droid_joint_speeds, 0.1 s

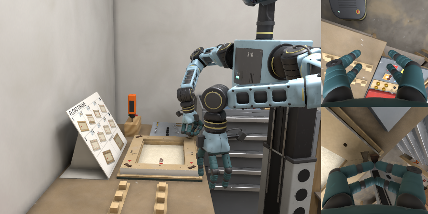R joints 56 87 -101 136 -115 70 26, 205 -301 34, -24 -1 -97, -86 -46 22, 1, tips 19 -8 109, 19 9 109, -19 6 108, -19 -6 108. L joints 66 81 -79 119 -99 81 129, 391 336 137, 0 0 -100, 0 100 0, 59, tips 18 38 131, 19 -38 131, -19 -38 131, -19 38 131. Torso joints 805. Base. Camera 716 1031 503, -24 -95 -22, -97 24 1

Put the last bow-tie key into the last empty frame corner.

[0.12, -0.83, 0.12, -0.46, 0.35, 0.88, 0.38, 1.00, 0.000, 0.000, 0.000, 0.000, 0.000, 0.000, 0.000, 0.000, 0.000, 0.000, 0.000, 0.000, 0.00, -0.02, 0.00, -0.02, 0.00, 0.00, -0.01, 0.47, 0.000, 0.000, 0.000, 0.000, 0.000, 0.000, 0.000, 0.000, 0.000, 0.000, 0.000, 0.000, -0.001, 0.000, 0.000, 0.00]
